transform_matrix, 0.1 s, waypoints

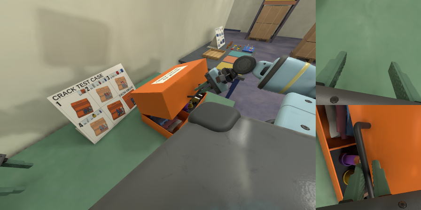R 320 -519 217, 58 30 -76, 76 14 64, 14. L 505 234 115, -10 -35 -93, -97 26 1, 70. Base. Head -42 44. Camera 126 -55 551, 53 -48 -70, -67 -74 0
right matrix: -0.296 0.758 0.582 0.320 0.944 0.138 0.300 -0.519 0.148 0.638 -0.756 0.217; gripper: 0.014
left matrix: -0.236 -0.967 -0.101 0.505 -0.900 0.256 -0.353 0.234 0.367 0.008 -0.930 0.115; gripper: 0.070
base: 0.000 0.000 0.000
head: -0.733 0.769

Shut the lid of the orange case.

right matrix: -0.290 0.764 0.576 0.304 0.946 0.137 0.294 -0.521 0.145 0.630 -0.763 0.189
left matrix: -0.234 -0.968 -0.095 0.505 -0.905 0.252 -0.342 0.234 0.355 0.006 -0.935 0.115
head: -0.731 0.769
